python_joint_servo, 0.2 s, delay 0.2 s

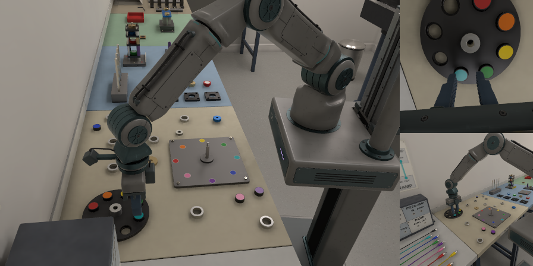R joints -34 50 2 82 -1 48 26, 549 347 894, -1 1 -100, 17 -98 -1, 29. Torso joints 555. Base. Camera 415 879 1490, 0 -81 -58, -100 -3 5
arm.servo_j([-0.597, 0.866, 0.027, 1.434, -0.016, 0.843, 0.450])
arm.gripper.move(0.029)
torso.move(0.555)
base.move(0.000, 0.000, 0.000)

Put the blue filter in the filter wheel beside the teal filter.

arm.servo_j([-0.428, 0.835, 0.031, 1.436, -0.020, 0.875, 0.287])
arm.gripper.move(0.036)
